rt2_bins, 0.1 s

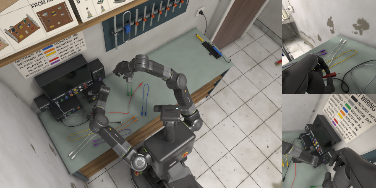R 500 58 527, 0 0 -100, 87 50 0, 8, tips 18 31 106, 18 64 108, 7 43 74, -10 40 66, -22 39 60. L 571 278 83, 21 46 -86, 91 -42 0, 1, tips 18 -34 106, 19 -56 108, 7 -45 64, -10 -42 57, -22 -42 52. Base. Camera -49 393 1604, 33 -30 -89, -58 -81 6

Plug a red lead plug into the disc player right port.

0 128 128 128 128 128 128 233 128 128 128 128 128 128 128 128 128 128 128 128 128 128 128 133 119 127 127 128 106 254 128 128 128 128 128 128 128 128 128 128 128 128 128 128 128 128 128 128
